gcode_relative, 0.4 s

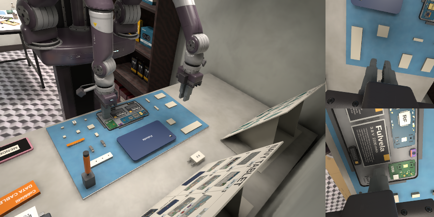R 347 -71 28, 1 0 -100, 100 -2 1, 0. L 513 201 135, 0 0 -100, -100 1 0, 14. Base. Camera 932 -361 578, -55 58 -60, 64 75 14

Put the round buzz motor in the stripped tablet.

T1 G91 G1 X-0.8 Y-9.2 Z27.7 A0.1 B0.3 C-7.0 S24.0
T2 G91 G1 X1.0 Y0.0 Z-0.6
